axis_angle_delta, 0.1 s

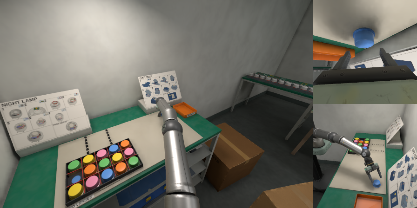R 791 -460 73, 47 -50 -72, 73 69 0, 80. Base. Camera 9 103 709, 73 -45 -52, -52 -85 0

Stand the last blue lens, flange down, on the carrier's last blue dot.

position: 0.1 0.0 -0.3; rotation: 0.07 -0.94 -0.34 0.1
base: 0.0 0.0 0.0
